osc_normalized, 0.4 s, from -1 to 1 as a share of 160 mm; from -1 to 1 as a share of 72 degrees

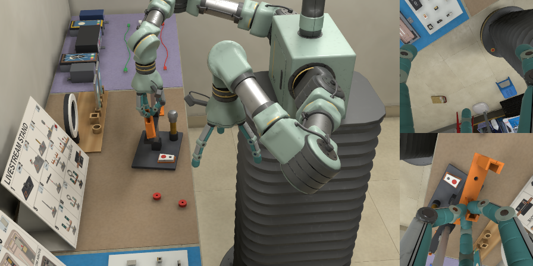R 489 -62 1033, -1 1 -100, 99 -14 -1, 1, tips 0 -7 143, 10 4 145, -7 4 144. L 303 350 1188, 0 0 -100, 0 -100 0, 142, tips 0 82 147, 71 -41 147, -71 -41 147. Base. Camera 433 1345 1959, -6 -81 -59, -100 8 -1

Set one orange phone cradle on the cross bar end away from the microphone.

[-0.016, 0.001, -0.003, 0.002, -0.038, -0.084, 0.74, 0.000, -0.001, 0.006, 0.000, 0.000, 0.000, 0.000, 0.000, 0.000, 0.000, 0.000, 0.000, 0.000, 0.000, 0.000, -1.00, 0.000, 0.000, 0.000, 0.000, 0.000, 0.000, 0.000, 0.000, 0.000, 0.000, 0.000, 0.000]
